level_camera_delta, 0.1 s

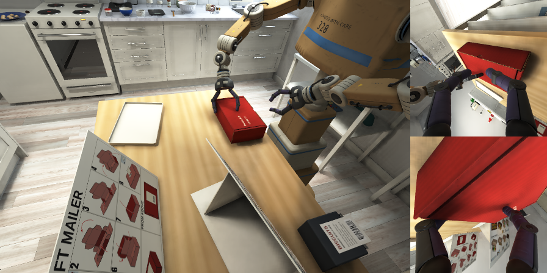R 137 558 764, 14 76 -63, 88 -38 -27, 93, tips 0 -55 146, 0 55 146. L 331 479 712, -54 68 50, 2 60 -80, 27, tips 0 22 147, 0 -21 147. Base. Camera 1465, 5 70 71, 100 -6 0

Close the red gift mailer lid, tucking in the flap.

R500504500501500501497i500497501 L506497487498503500501t500500500i500500500 B500500500
